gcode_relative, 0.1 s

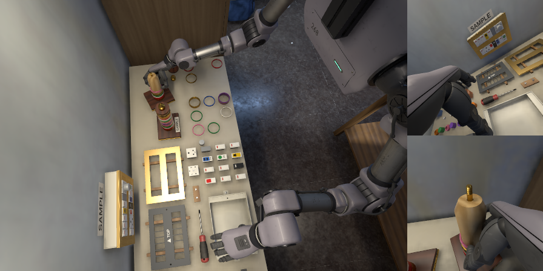R 538 -359 99, 29 48 -83, 80 -59 -7, 32, tips 15 15 112, 24 79 113, 5 45 63, -12 42 56, -28 40 51. L 433 359 258, 0 0 -100, -100 0 0, 96, tips 15 12 123, 26 -105 124, 5 -106 125, -16 -106 122, -40 -102 103. Base. Camera 505 304 1062, -11 -34 -93, -95 30 0

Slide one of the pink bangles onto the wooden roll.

T1 G91 G1 X0.1 Y0.0 Z-0.5 A0.0 B0.0 C0.0 S16.9
